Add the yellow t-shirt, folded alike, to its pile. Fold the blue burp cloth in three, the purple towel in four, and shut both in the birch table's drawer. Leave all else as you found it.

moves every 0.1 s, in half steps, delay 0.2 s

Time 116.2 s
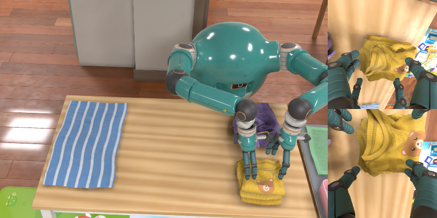C543 R578782483516598490500489401104t500439646i512560647m488560647e517739541 L603782483484598487506488401105t500562646i512440647m488440647e659742546

R500514500502500501500 L501516498502500501500
R500516500 L501516498503500499500
R500516500503500499500 L500516500503500499500
R498512499 L500510500502500501500
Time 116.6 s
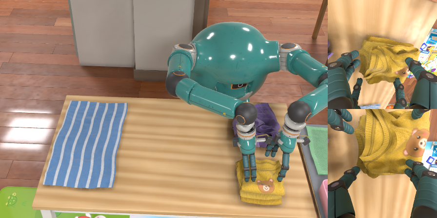C543 R578784483516598491500491400104t500439646i512560647m488560647e517741540 L603785482484598488506489401105t500562646i512440647m488440647e659743545

Re502494501
L500500500
hold
hold
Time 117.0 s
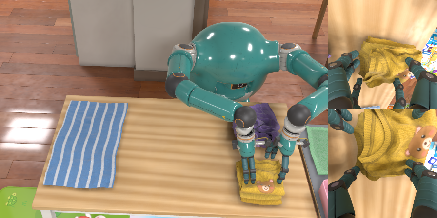C543 R578787483517598493500492400104t500439646i512560647m488560647e517742540 L603787482484598489506490401105t500562646i512440647m488440647e659744545

R501500496t500509500i500493500m500493500 L501500498t500492500i500507500m500506500
R500500494502500501500t500513500i500489500m500488500 L500500496t500487500i500511500m500511500
R500500494i500489500m500488500 L500500494i500511500m500511500
R500502494t500507500i500489500m500488500 L500500494i500511500m500511500
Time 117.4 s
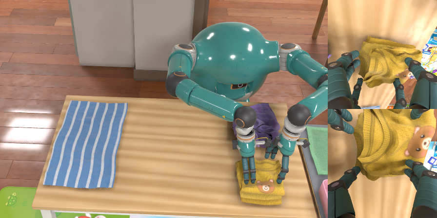C543 R578786482517598493500492400097t500443646i512557647m488557647e517741540 L603787482484598489506490401099t500559646i512442647m488442647e659744545

R500500494i500489500m500488500 L498500493502500501500t500496500i500511500m500511500
R498500493t500503500i500489500m500488500 L498500493t500496500i500511500m500511500
R498500493502500501500t500505500i500489500m500488500 L500500494503500499500t500494500i500512500m500511500
R500500494t500508500i500488500m500488500 L500500494t500492500i500512500m500512500
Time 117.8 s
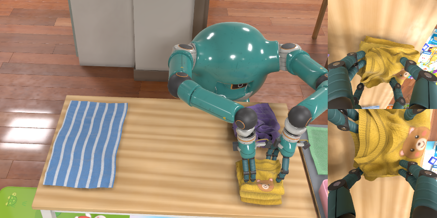C543 R578786481516598493500493400075t500452646i512544647m488543647e519742539 L603787480484598490506491401076t500549646i512456647m488456647e657745544

R502500494502500501500t500509500i500495500m500495500 L498500493t500492500i500505500m500506500
R500500496t500510500i500495500m500495500 L500500494502500501500t500491500i500505500m500505500
R498500495502500501500t500503500i500499500m500499500 L500500494t500493500i500501500m500501500
R498500493t500513498i500487498m500488498 L500500494t500487498i500512498m500512498
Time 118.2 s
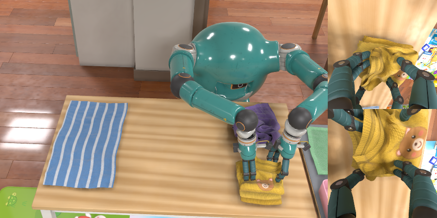C543 R578786480516599495500495400056t500460646i512533647m488533647e522742539 L603787479484598491506492400058t500541646i512466647m488466647e655745544

R500500494503500499500t500526493i500477494m500477494 L500498494502500501500t500475493i500523494m500523494
R500498494t500533488i500471491m500471491 L500498494t500467488i500530490m500530490
R500498494502500501500t500524492i500479494m500478494 L498498495503500499500t500477492i500522494m500522494
R500498494502500501500t500509498i500489498m500489498 L498498493503500499500t500491498i500511498m500511498
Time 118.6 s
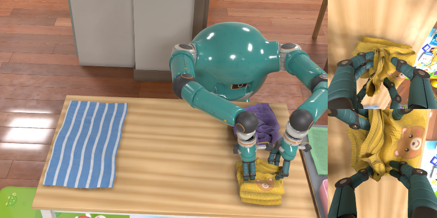C543 R578786478516599496500496400024t500478643i512519644m488519644e524743539 L603787478484598493506494400025t500522642i512481644m488480644e652745543

R500498494502500501500t500501502i500496501m500496502 L498498493t500501503i500502502m500503502
R498498493504500500500t500498502i500498502m500499502 L500498494502500501500t500504504i500500503m500500503
R500498494t500498502m500500502 L500498494504500500500t500505503i500499502m500499502
R500498494502500501500t500498501i500499501 L500498494504500500500t500504502i500499502m500499502
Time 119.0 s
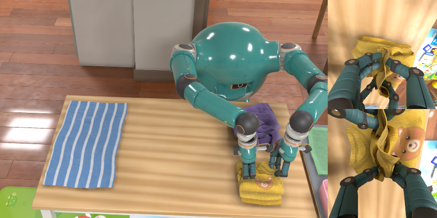C543 R578786477516599498500498400009t500484642i512511644m488510644e527743539 L603787476484599494506495400005t500513641i512492643m488491643e649745543

R501498492502500501500t500499501m500500501 L498498493
R501498492504500501500t500499501i500500501m500500501 L500498494502500501500t500502501i500499501
Rt500499501m500501501 L501500496t500502501i500499501m500500501
Lm500499501
